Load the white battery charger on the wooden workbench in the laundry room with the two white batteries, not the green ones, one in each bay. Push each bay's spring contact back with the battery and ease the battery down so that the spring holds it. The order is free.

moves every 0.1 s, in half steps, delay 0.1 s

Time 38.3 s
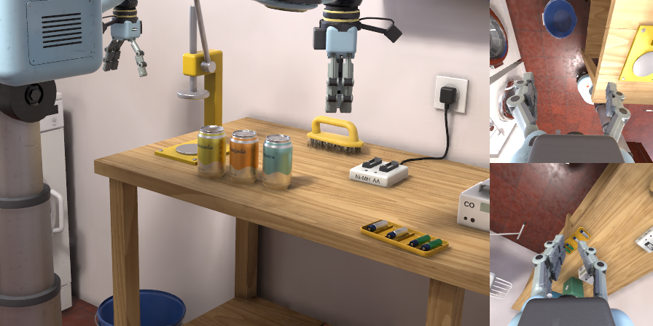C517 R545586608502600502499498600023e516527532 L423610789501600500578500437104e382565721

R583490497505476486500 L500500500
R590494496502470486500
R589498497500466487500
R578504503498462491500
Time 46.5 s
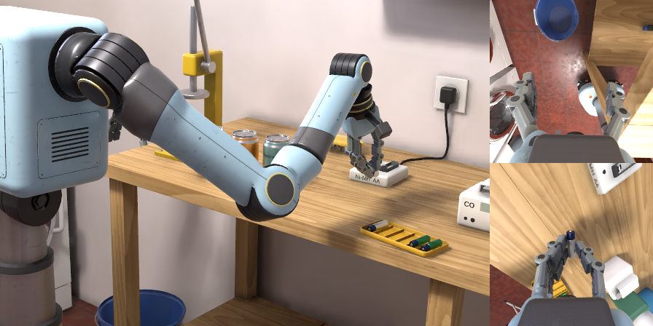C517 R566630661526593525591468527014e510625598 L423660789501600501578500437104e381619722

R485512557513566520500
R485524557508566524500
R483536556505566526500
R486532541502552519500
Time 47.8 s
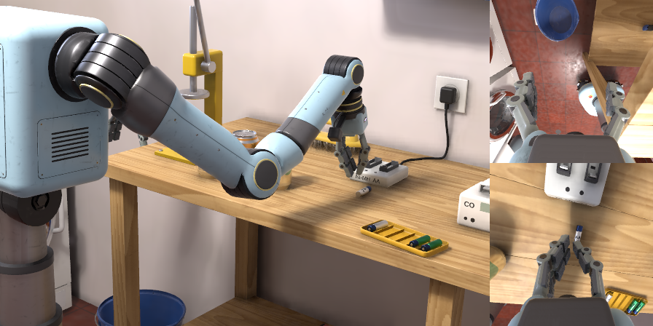C517 R562637677518597518592490461006e505624616 L423660789501600500578500437104e381619722

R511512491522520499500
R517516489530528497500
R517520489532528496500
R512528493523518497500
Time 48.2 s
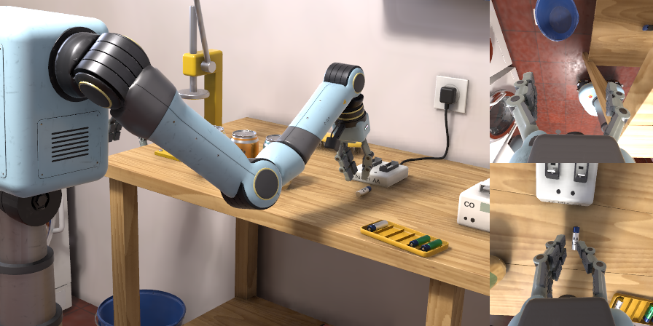C517 R565640676523593530584497446020e505629605 L423660789501600500578500437104e381619722

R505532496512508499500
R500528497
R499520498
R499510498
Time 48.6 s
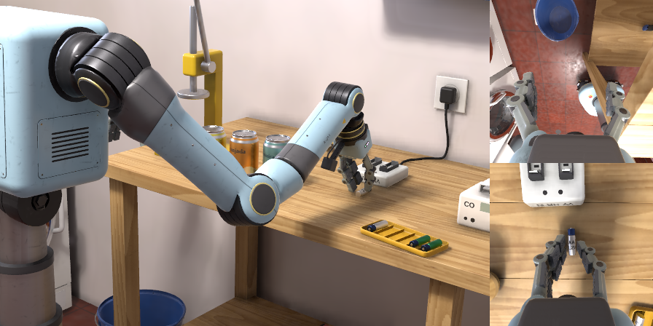C517 R566646675526590536581500441020e503632600 L423660789501600500578500437104e381619722

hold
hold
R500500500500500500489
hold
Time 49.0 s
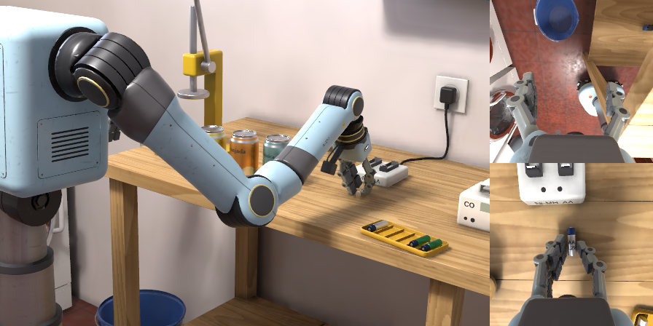C517 R566647675526590536581500441017e503632600 L423660789501600500578500437104e381619722

hold
hold
hold
R499502498499500498495
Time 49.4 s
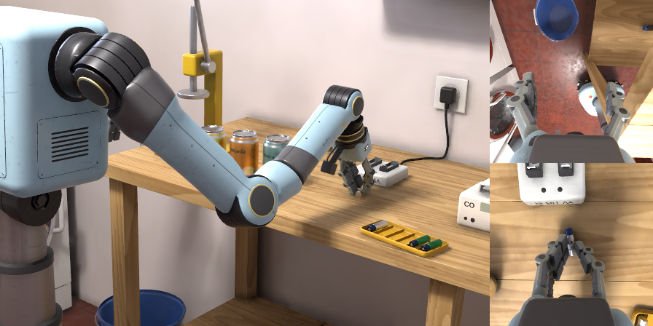C517 R566647675526590536581500441012e503632600 L423660789501600500578500437104e381619722

R500498500500500500504
R501480504498502501500
R503460510
R505446519
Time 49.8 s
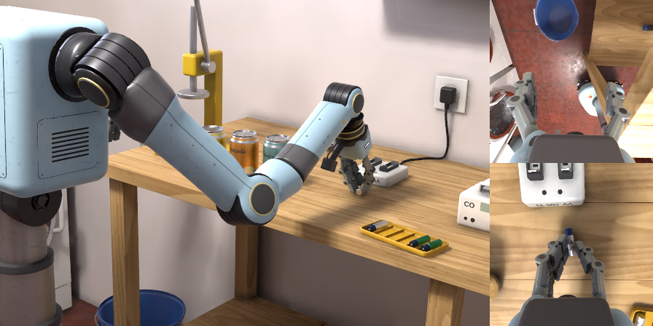C517 R566643676526590535580500440012e504630603 L423660789501600500578500437104e381619722

R506444528498502501500
R513452543498506501500
R517468558496508501500
R519484571496508501500
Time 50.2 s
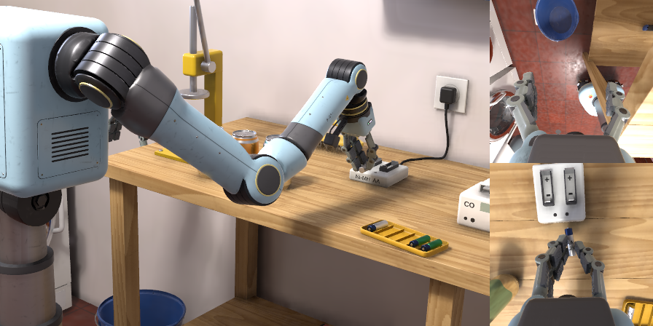C517 R569634685526591532578500438012e506622616 L423660789501600501578500437104e381619722

R520494575497508502500
R521500577497510502500
R519500574497510500500
R514500565497508500500
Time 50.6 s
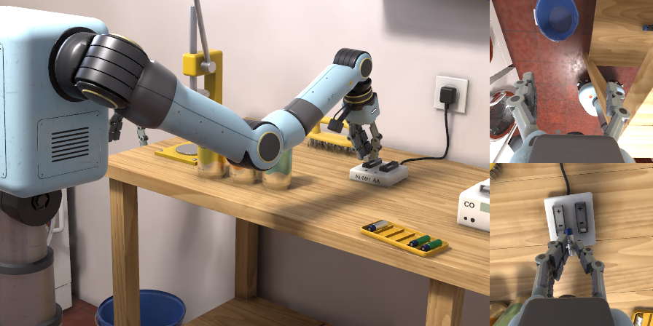C517 R573633701525593527574500433012e506609631 L423660789501600501578500437104e381619722

R511498550
R508498527500502500500
hold
hold
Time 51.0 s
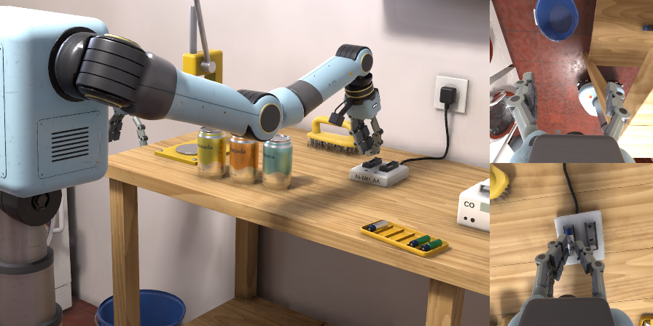C517 R575633708526593526573499431012e506600637 L423660789501600500578500437104e381619722

R499500498
hold
hold
R499498498
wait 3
R500504500
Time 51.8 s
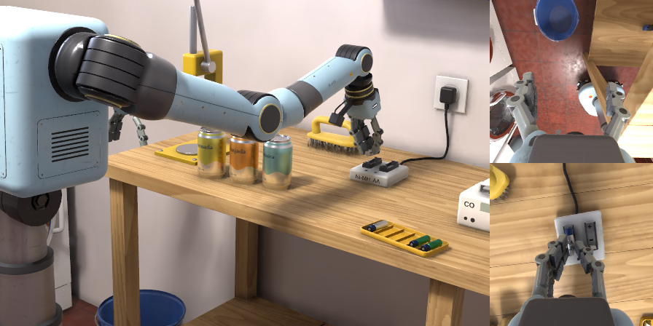C517 R575633708526593526573499431012e506601637 L423660789501600500578500437104e381619722

R503510500500498500500
R500514500
R500512500
R500508500
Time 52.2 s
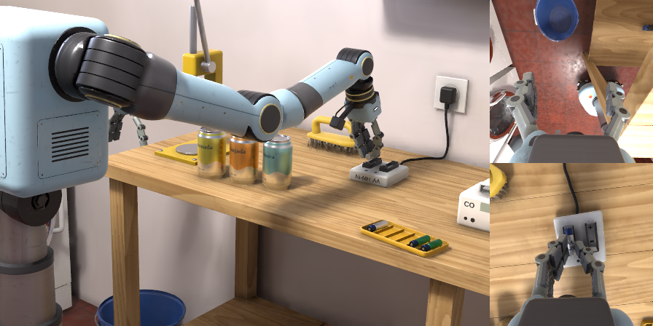C517 R575636708525593526573499432012e506601637 L423660789501600500578500437104e381619722

R500502500
R501502502
R501502502
R501504502
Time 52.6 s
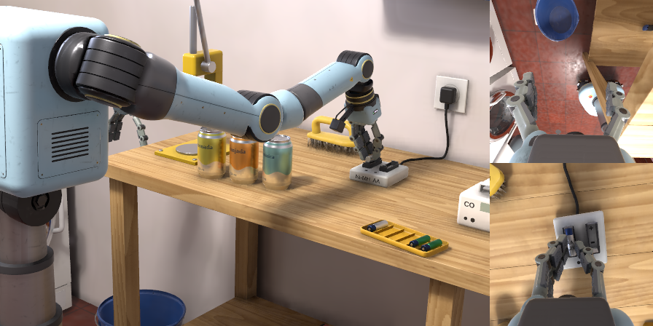C517 R575637708525593526573499432012e506600637 L423660789501600500578500437104e381619722

R501506502
R501510502
R501514502
R500518500
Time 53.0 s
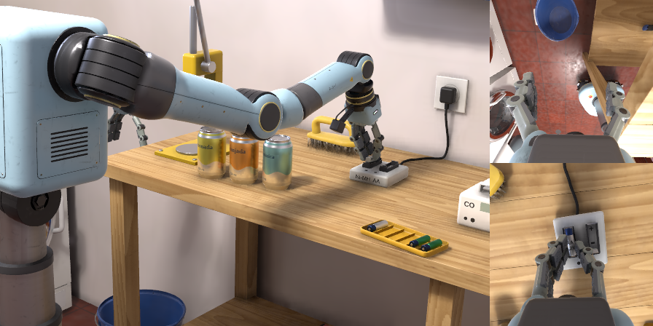C517 R575637708526593526573499432012e506600637 L422660789501600501578500437104e381619722

R500518500
R500520500
R501518502
R500518500
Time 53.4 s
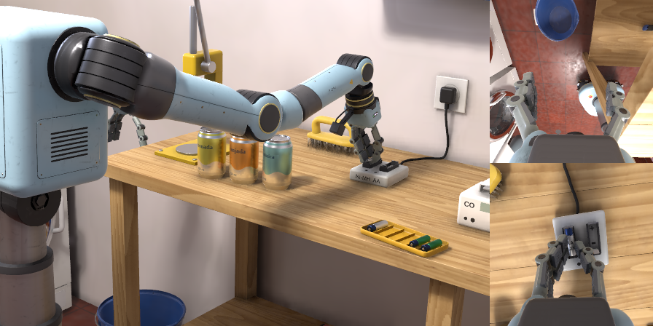C517 R575638708526593526573499432012e506600637 L422660789501600501578500437104e381619722

hold
hold
hold
R500510500500500500510
R500500500500500500508
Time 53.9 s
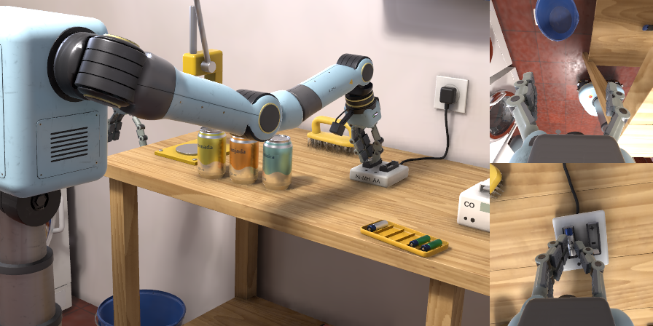C517 R575638708526593526573499432012e506600637 L422660789501600501578500437104e381619722

R500490500
R501480502
R506476501
R513480500502498499500
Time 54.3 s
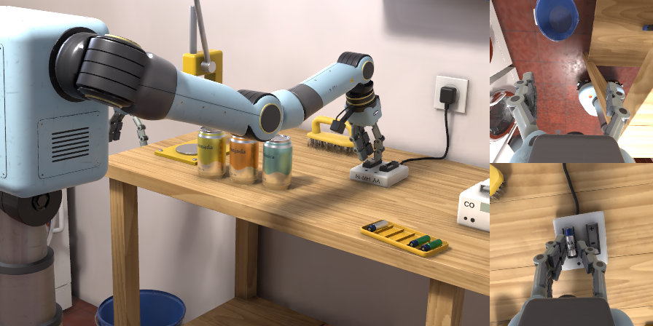C517 R576636709526593526573499432020e506599637 L423660789501600500578500437104e381619722

R523488500503498498500
R527494502505500496500
R521504501
R514508502
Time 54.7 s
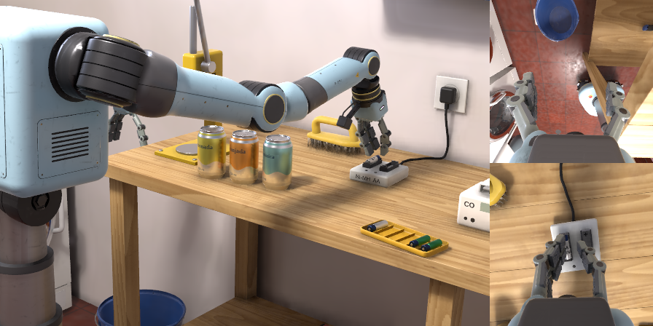C517 R580634709527592529574499432020e508594637 L423660789501600500578500437104e381619722

R506512501
R500510500
R499512498
R500510500
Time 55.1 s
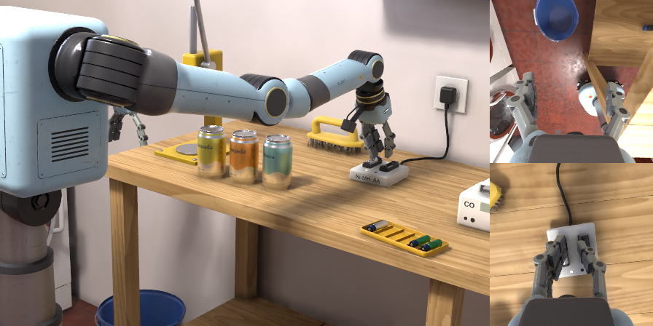C517 R581636709527592529574499432020e509593637 L423660789501600500578500437104e381619722

hold
R502504499
R500482497500498500500
R500458490500490500500
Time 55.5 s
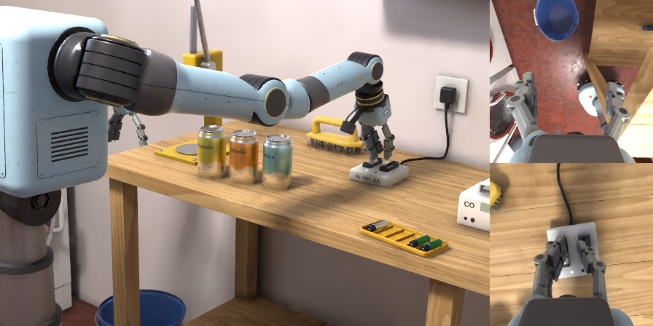C517 R581636709527592529574500432020e509593637 L422660789501600500578500437104e381619722

R494456466496468501500
R489474443492446503500
R489492430488434504500
R488496429488430504500
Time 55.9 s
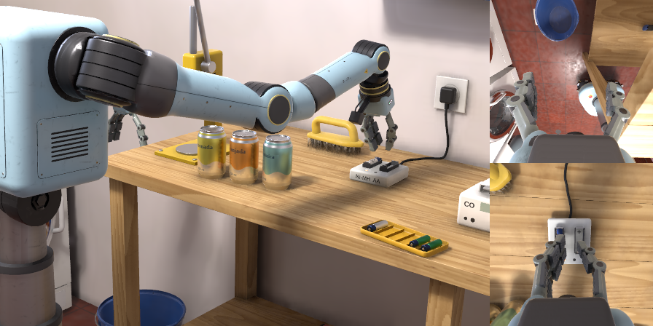C517 R580629701518593532589498455020e512598630 L423660789501600500578500437104e381619722

R485496428488430501500
R486498425489430499500
R487500424489430496500
R488500426492430493500
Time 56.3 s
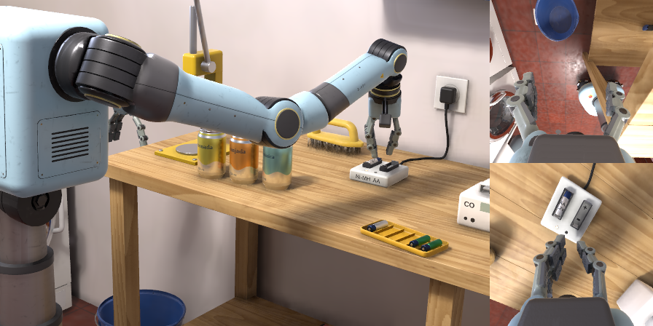C517 R577629686503596529600495505020e516602621 L423660789501600500578500437104e381619722

R490498427495430486500
R490498427498432481500
R490498427497432477500
R491498426498432474500
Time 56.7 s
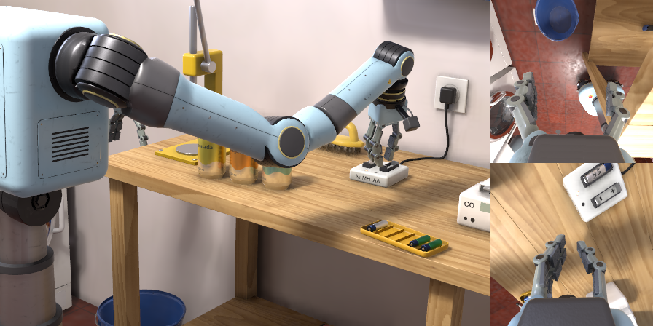C517 R575629671501596527584484551020e518611609 L423660789501600500578500437104e381619722

R491498426498432474500
R491498426495432474500
R491498426493432475500
R490498427493432475500
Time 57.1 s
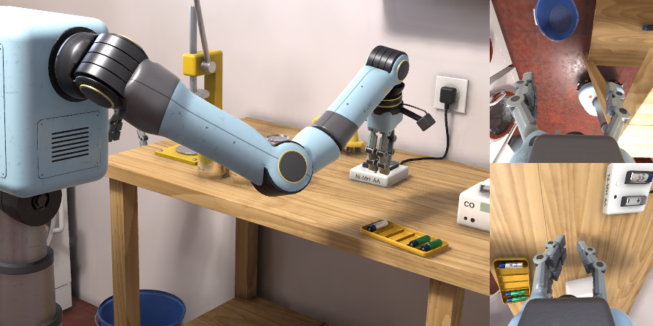C517 R573629656508596527546472585020e518617591 L423660789501600500578500437104e381619722

R490498427492430476500
R490500427490430480500
R490510427489430486500
R490524427489428489500
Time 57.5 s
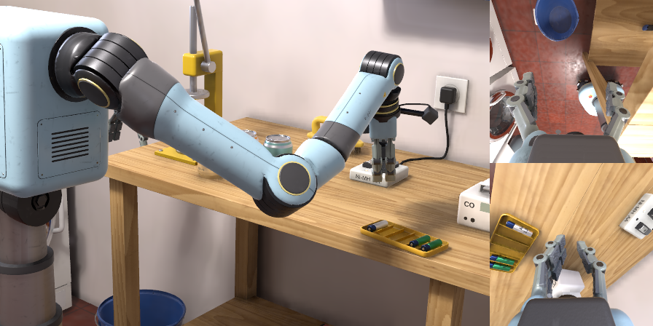C517 R571629641511596526494475597020e519615571 L423660789501600500578500437104e381619722

R490538427488428491500
R489544430486432495500
R490540442486444501500
R493530458488460504500
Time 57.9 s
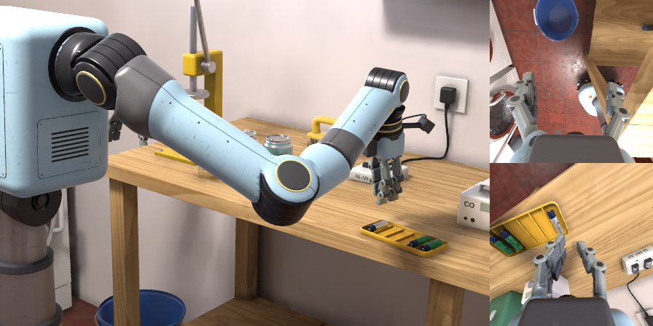C517 R569638626505598521447485583020e518611556 L423660789501600500578500437104e381619722

R495516476492478503500
R498504491497492502500
hold
hold
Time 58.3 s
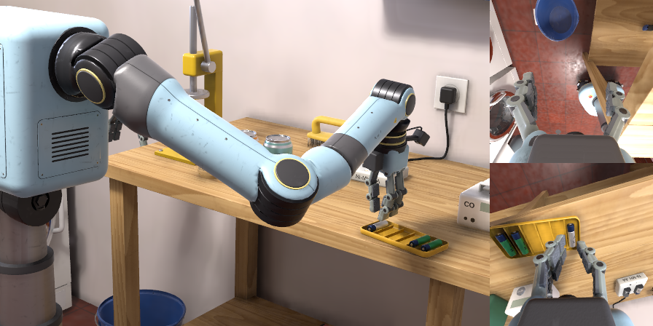C517 R568641622500598517436487575020e518610555 L423660789501600500578500437104e381619722

R497512500500500510500
R497522500499500518500
R498528501497500520500
R497526502498498514500
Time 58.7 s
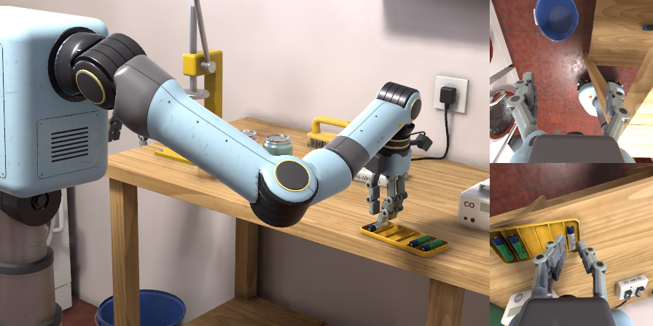C517 R568644622491598517437481575020e518613560 L423660789501600501578500437104e381619722

R495522504500500507500
R497516502
R498508501500500500500
hold
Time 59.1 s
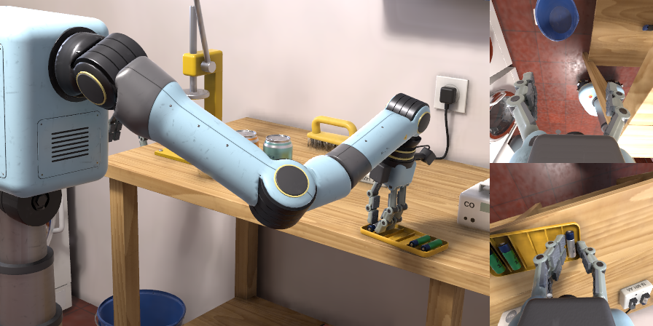C517 R568648622486598517438478575020e517615562 L423660789501600500578500437104e381619722

hold
R497504500494500495500
R498504501490500493500
R498504501492500493500
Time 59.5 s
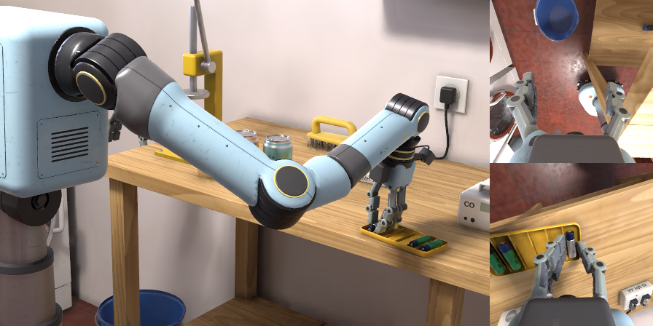C517 R567648623488598514437482576020e517616564 L423660789501600500578500437104e381619722

hold
hold
hold
R499504498500500500490
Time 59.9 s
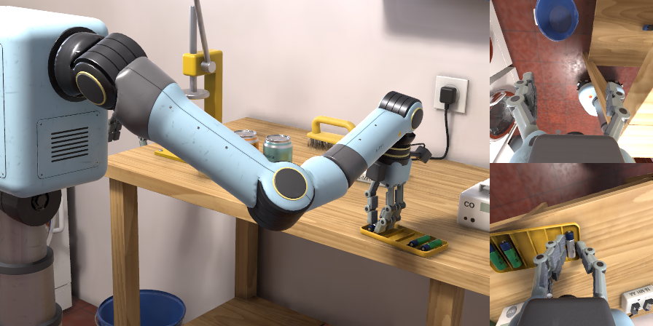C517 R567648623490599512437485576020e517616564 L422660789501600500578500437104e381619722

R499504498500500500490
R499504498500500500490
R500506500
R500506500498500501495
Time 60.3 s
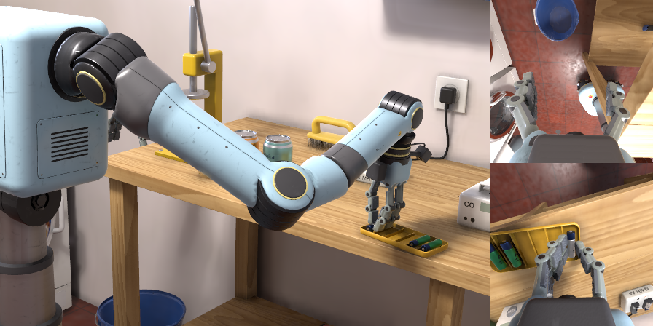C517 R567647623490599512437484576013e517616564 L422660789501600500578500437104e381619722

R500506500500500500495
hold
hold
hold
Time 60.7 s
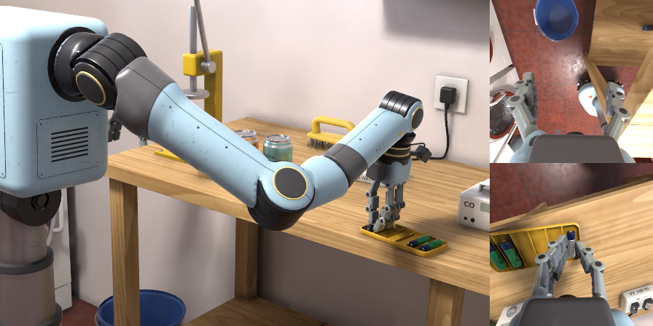C517 R567648623490599512437484576012e517616564 L422660789501600500578500437104e381619722

hold
R500492500498502494500
R502468503498506481500
R502454516501520479500
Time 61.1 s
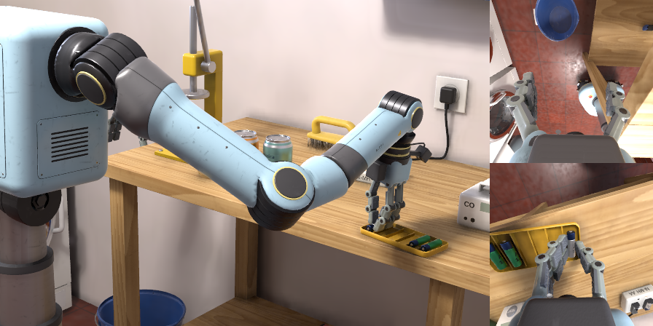C517 R567646623493599511437487577012e517615562 L423660789501600500578500437104e381619722

R496462534507544490500
R494480548513562500500
R494492555514570505500
R493494553515570506500
